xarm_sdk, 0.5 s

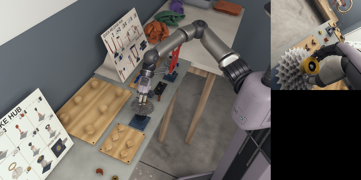R 460 -229 965, -1 -1 -100, 54 84 -2, 35, tips 12 16 104, 21 63 105, 5 64 105, -8 34 49. Base. Camera 821 613 1816, -26 -71 -66, -96 27 10
arm.set_servo_cartesian([460.4, -229.1, 964.7, -179.1, 0.0, 147.6])
arm.set_gripper_position(368)
arm.move_thumb(12.1, 15.7, 104.3)
arm.move_index(20.6, 62.8, 105.4)
arm.move_middle(5.5, 63.6, 105.1)
arm.move_ring(-8.2, 34.0, 49.1)
base.move(0.0, 0.0, 0.0)

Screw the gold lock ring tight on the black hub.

arm.set_servo_cartesian([460.1, -228.4, 965.0, -179.8, 0.4, 105.6])
arm.set_gripper_position(214)
arm.move_thumb(15.6, 32.0, 100.9)
arm.move_index(19.1, 52.9, 103.2)
arm.move_middle(4.5, 55.1, 103.1)
arm.move_ring(-8.2, 35.0, 47.4)
base.move(0.0, -0.1, 0.0)
